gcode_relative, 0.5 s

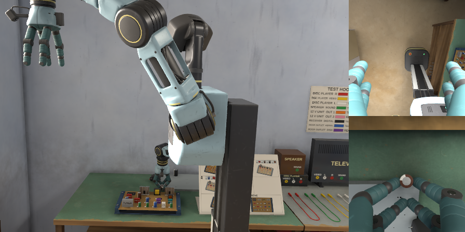R 139 -599 39, 0 -19 -98, 100 -2 0, 15, tips 18 -16 131, 19 15 131, -19 7 131, -19 -6 131. L 460 180 708, 0 0 -100, 0 -100 0, 112, tips 19 66 131, 19 -66 131, -19 -66 131, -19 66 131. Base. Camera 156 962 702, -5 -98 -17, -100 4 3

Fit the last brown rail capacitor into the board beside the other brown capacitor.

T1 G91 G1 X0.5 Y-6.9 Z6.7 A-8.3 B0.2 C0.0 S0.2
T2 G91 G1 X0.4 Y0.1 Z-0.2
